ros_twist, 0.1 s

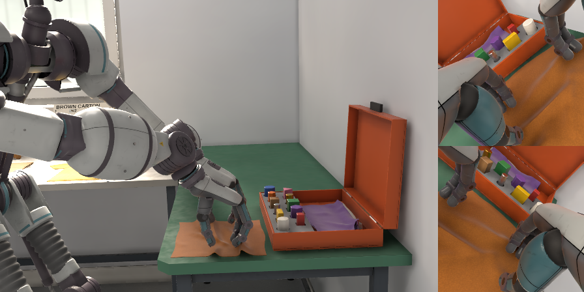R 675 -31 32, -1 -1 -100, 81 58 -1, 37, tips 22 30 153, 30 87 155, 6 86 155. L 603 120 31, 2 1 -100, -96 -26 -2, 36, tips 22 -30 153, 30 -86 154, 6 -86 154. Camera 1138 -1027 461, -41 89 -18, 91 42 -4

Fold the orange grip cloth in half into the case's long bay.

right_twist: {linear: {x: 0.018, y: 0.002, z: -0.023}, angular: {x: 0.00, y: 0.00, z: 0.00}}
right_gripper: {position: 0.036}
right_thumb: {thumb_x: 0.000, thumb_y: 0.000, thumb_z: 0.000}
right_index: {index_x: 0.000, index_y: 0.000, index_z: 0.000}
right_middle: {middle_x: 0.000, middle_y: 0.000, middle_z: 0.000}
left_twist: {linear: {x: -0.001, y: -0.001, z: -0.017}, angular: {x: 0.00, y: 0.00, z: 0.00}}
left_gripper: {position: 0.036}
left_thumb: {thumb_x: 0.000, thumb_y: 0.000, thumb_z: 0.000}
left_index: {index_x: 0.000, index_y: 0.000, index_z: 0.000}
left_middle: {middle_x: 0.000, middle_y: 0.000, middle_z: 0.000}
